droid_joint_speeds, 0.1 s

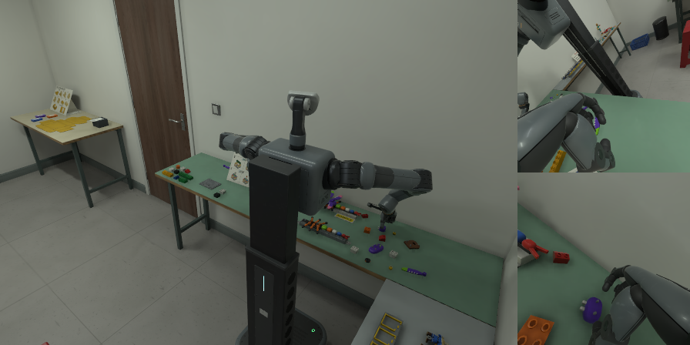R joints 63 64 -99 84 -141 27 -104, 569 -283 817, -1 0 -100, 100 -3 -1, 34, tips 17 12 112, 27 81 113, 6 44 75, -13 40 66. L joints 26 78 -42 72 115 -98 -133, 397 520 923, -2 -2 -100, 59 81 -3, 14, tips 18 -25 108, 26 -67 109, 6 -44 75, -13 -40 67. Torso joints 761. Base. Camera -986 -601 1889, 70 54 -46, 61 -79 0

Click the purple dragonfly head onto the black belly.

[-0.09, -0.15, 0.02, -0.19, -0.08, -0.05, 0.05, 0.64, 0.000, 0.000, 0.000, 0.000, 0.000, 0.000, 0.000, 0.000, 0.000, 0.000, 0.000, 0.000, 0.00, 0.00, 0.00, 0.00, 0.00, 0.00, 0.00, 0.86, 0.000, 0.000, 0.000, 0.000, 0.000, 0.000, 0.000, 0.000, 0.000, 0.000, 0.000, 0.000, 0.000, 0.000, 0.000, 0.00]
